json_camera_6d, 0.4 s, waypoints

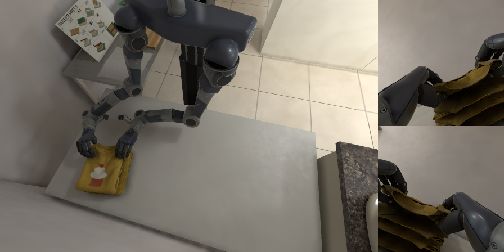R -494 145 901, 33 94 8, -4 10 -99, 10, tips 16 35 124, 21 60 126, 4 60 125, -13 58 121, -28 59 109. L -361 147 895, -35 93 10, 4 -10 99, 11, tips 16 -34 125, 21 -60 126, 4 -61 126, -13 -58 122, -28 -58 109. Base. Camera 943, -3 -44 -90
{"right": {"position": [-0.494, 0.145, 0.901], "rotation": [0.942, -0.329, -0.069, -0.039, 0.098, -0.994], "gripper": 0.010, "thumb": [0.016, 0.035, 0.124], "index": [0.021, 0.060, 0.126], "middle": [0.004, 0.060, 0.125], "ring": [-0.013, 0.058, 0.121], "little": [-0.028, 0.059, 0.109]}, "left": {"position": [-0.361, 0.147, 0.895], "rotation": [-0.937, -0.350, 0.001, 0.037, -0.096, 0.995], "gripper": 0.011, "thumb": [0.016, -0.034, 0.125], "index": [0.021, -0.060, 0.126], "middle": [0.004, -0.061, 0.126], "ring": [-0.013, -0.058, 0.122], "little": [-0.028, -0.058, 0.109]}, "base": [0.000, 0.000, 0.000]}

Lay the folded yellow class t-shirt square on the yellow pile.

{"right": {"position": [-0.495, 0.144, 0.895], "rotation": [0.942, -0.329, -0.069, -0.039, 0.098, -0.994], "gripper": 0.026, "thumb": [0.015, 0.026, 0.124], "index": [0.021, 0.068, 0.125], "middle": [0.004, 0.068, 0.125], "ring": [-0.012, 0.068, 0.121], "little": [-0.027, 0.070, 0.109]}, "left": {"position": [-0.360, 0.146, 0.890], "rotation": [-0.937, -0.350, 0.000, 0.036, -0.097, 0.995], "gripper": 0.028, "thumb": [0.015, -0.023, 0.124], "index": [0.021, -0.068, 0.125], "middle": [0.004, -0.067, 0.125], "ring": [-0.012, -0.068, 0.122], "little": [-0.028, -0.070, 0.109]}, "base": [0.000, 0.000, 0.000]}
